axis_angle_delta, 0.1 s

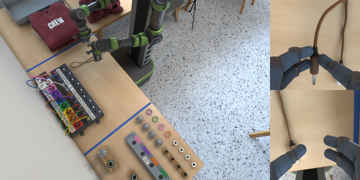R 394 -84 863, 5 -5 -100, -4 -100 5, 26, tips 0 -22 145, 12 22 147, -12 21 146. L 408 55 851, 20 -1 -98, -3 -100 0, 6, tips 0 12 144, 12 -11 146, -12 -12 147. Base. Camera 697 696 2020, -29 -22 -93, -77 63 9

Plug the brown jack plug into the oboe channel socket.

right position: -2.3 3.8 -3.7; rotation: 0.03 1.00 0.00 8.1; gripper: 2.6; thumb: 0.0 0.1 0.0; index: 0.0 0.0 0.0; middle: 0.0 0.0 0.0
left position: 1.4 3.3 1.5; rotation: 0.14 -0.99 0.00 4.5; gripper: 0.0; thumb: 0.0 -1.9 -0.9; index: 0.0 1.6 -0.7; middle: 0.0 1.8 -0.8
base: 0.0 0.0 0.0
